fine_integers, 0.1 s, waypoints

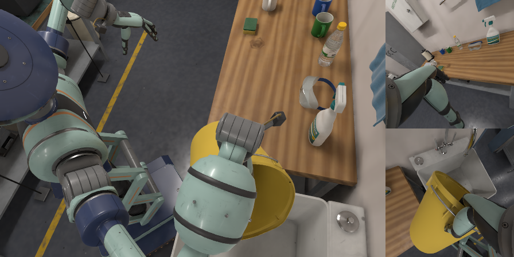R 417 -360 1198, 22 65 -73, -23 -69 -69, 0, tips 15 37 124, 21 51 126, 4 52 124, -13 53 122. L 390 154 1182, 0 0 -100, -100 0 0, 96, tips 15 12 123, 21 -106 124, 4 -106 125, -13 -107 122. Camera 246 -562 1787, 18 47 -87, 85 -51 -10
41700,-36027,119815,-23560,3882,-1553,0,1451,3667,12353,2124,5077,12580,428,5181,12436,-1343,5332,12223,38972,15378,118229,-22233,22182,37,9600,1502,1197,12309,2111,-10565,12424,399,-10618,12530,-1256,-10691,12154

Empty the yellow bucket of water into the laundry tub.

41752,-37553,119655,-22228,4207,-1935,0,1835,6730,10867,1832,2715,11394,443,4559,12094,-1187,4533,11854,38952,15429,118286,-22227,22185,4,9600,1501,1196,12309,2112,-10563,12424,399,-10617,12531,-1256,-10692,12153
